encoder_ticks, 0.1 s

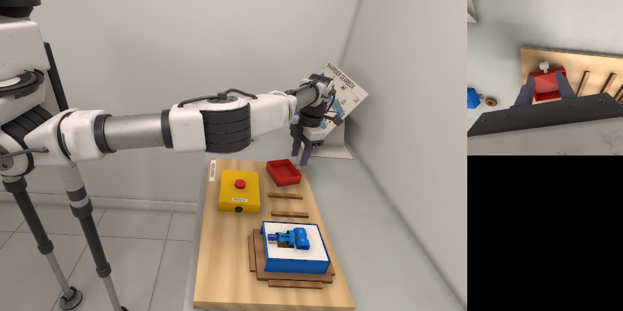R joints -17 99 -99 57 103 -87 34, 707 472 99, 0 0 -100, 63 -77 0, 41. Torso joints 648. Base. Camera 709 -252 546, -24 80 -56, 93 34 9
1856,3178,921,2702,3217,1054,2436,41,648,0,0,2048

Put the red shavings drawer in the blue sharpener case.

1846,3170,918,2681,3212,1056,2426,41,648,0,0,2048
